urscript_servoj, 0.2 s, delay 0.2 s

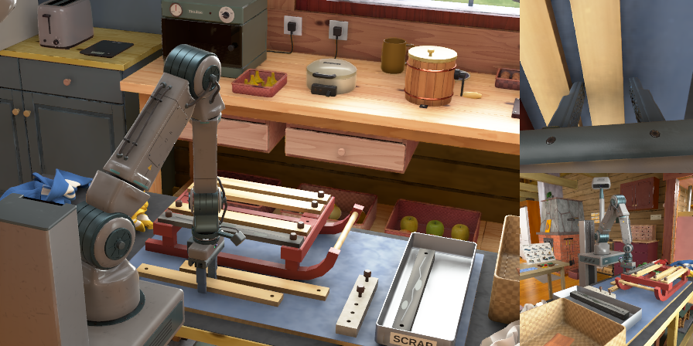R joints 20 40 9 133 -39 9 -64, 406 -74 27, 0 0 -100, -100 0 0, 50. Torso joints 594. Base. Camera -1158 -787 1117, 85 32 -42, 35 -94 1
servoj([0.3547, 0.6986, 0.1592, 2.3237, -0.6816, 0.1603, -1.1242])
rq_move(139)
set_torso([0.594])
set_base([0.000, 0.000, 0.0000])

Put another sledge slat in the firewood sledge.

servoj([0.3557, 0.6983, 0.1590, 2.3235, -0.6819, 0.1603, -1.1251])
rq_move(225)
set_base([0.000, 0.000, 0.0001])
